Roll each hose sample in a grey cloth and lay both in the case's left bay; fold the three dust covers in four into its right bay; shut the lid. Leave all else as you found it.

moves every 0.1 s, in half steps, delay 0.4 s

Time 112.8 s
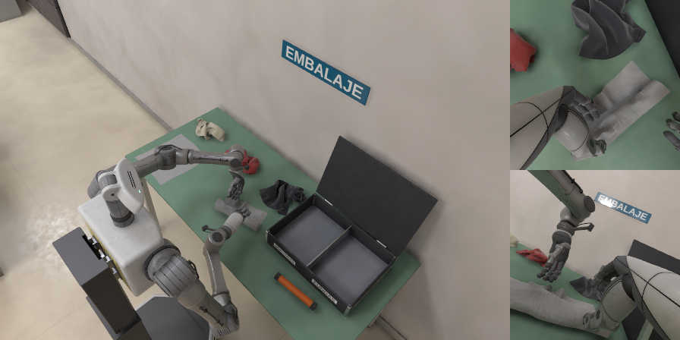C548 R493878510527579555557440557050t513517634i525582635m507584636r489585631e480869383 L481882545462562431455423455041t514478634i525421635m507420635r489420631e399818554

R525490519479498508500t500501500i500501500m500501500e543472548 L492490506528500485500
R526496523478496511500i500501500m500501500 L492490506527500486500
R527500525478494511500 L492490506526500484500
R527500528480492509500 L492492506527500483500
R525500529480492509500m500499500 L490492507528500485500
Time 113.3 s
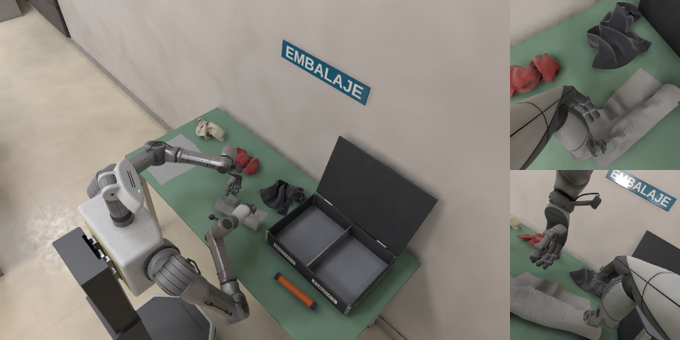C548 R500874513521591537560458568043t514521634i525579635m506579636r489581631e491863395 L479880549473583452445445437041t514478634i525421635m507420635r489420631e387817558

R525500529480494509500 L492490506528500485500
R527500528480494509500 L492492506526500484500
R527500528478492511500 L492492506527500483500
R527500528479492512500 L492494506528500485500
R525500524483494510500 L492494506525500487500e484508499
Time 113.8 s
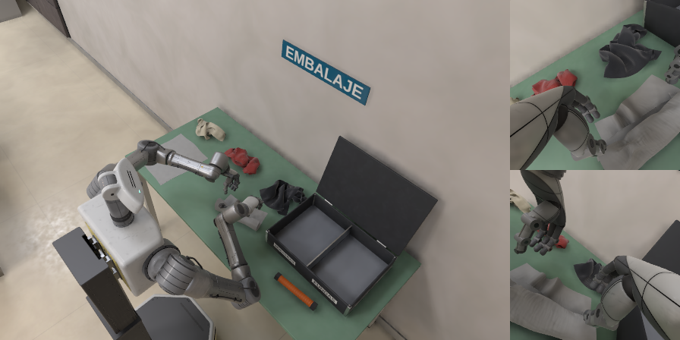C548 R507876520510598518559479578042t514522634i525580635m506580636r489580631e500855408 L478878552486596476439473426041t514478634i525421635m507420635r489420631e379819559

R514498512
L499498498503500498500
L499498496
hold
R499498498500500500500
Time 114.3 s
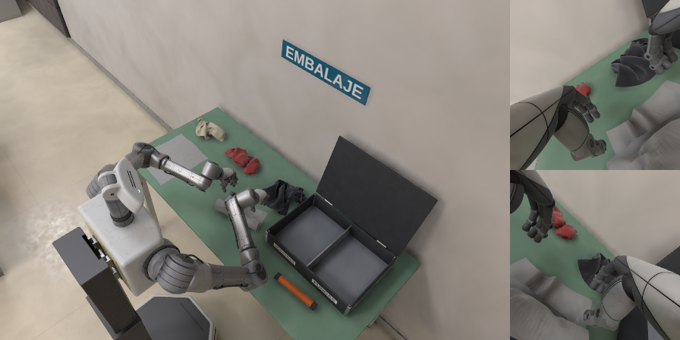C548 R513877527500600500554500584042t514522634i525580635m506579636r489580631e505846419 L476876556500600500437500422041t514478634i525421635m507420635r489420631e373822559

R499500498i500499500m500499500e505492504 Lr500501500
R502506499498500501500t501504500i500496500m500495500r500496500 L500504497498500501500t501496500i500503500m500504500r500504500
R504512499497498502500t501507500i500492500m500492500r500492500 L502514496497500502500t501493500i500507500m500508500r500508500
R504518502495498503500t502510500i500490500m500490500r500490500 L504518495496500505500t502490500i500510500m500510500r500510500
R504520502495498503500t502510500i500495500m500494500 L504518495496500505500t501496500i500505500m500504500r500505500
